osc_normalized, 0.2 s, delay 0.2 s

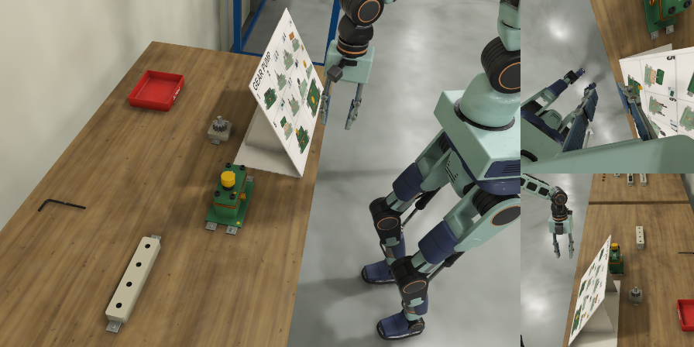R 437 27 190, 0 0 -100, 92 -39 0, 46. Base. Camera 741 791 822, -11 -68 -72, -99 12 3

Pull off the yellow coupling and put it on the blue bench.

[0.006, 0.078, -0.025, -0.004, 0.000, 0.210, 0.33, 0.000, 0.000, 0.000]
